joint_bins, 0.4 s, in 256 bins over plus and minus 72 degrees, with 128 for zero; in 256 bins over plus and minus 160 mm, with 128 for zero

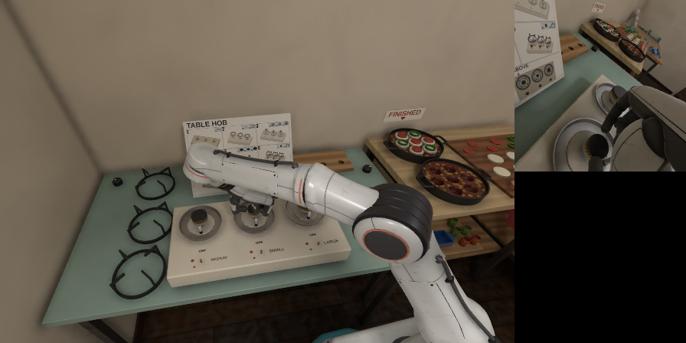R joints -45 33 71 -72 124 90, 547 320 117, 4 0 -100, 7 -100 0, 28, tips 23 31 156, 23 100 157, 9 61 94, -14 58 83, -31 58 75. Torso joints 373. Base. Camera 25 422 762, 73 -15 -67, -21 -98 0

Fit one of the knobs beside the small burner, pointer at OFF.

128 128 126 126 131 125 57 129 128 127 128 128 128 128 128 133 128 127 134 129 125 134 128 128 128 128
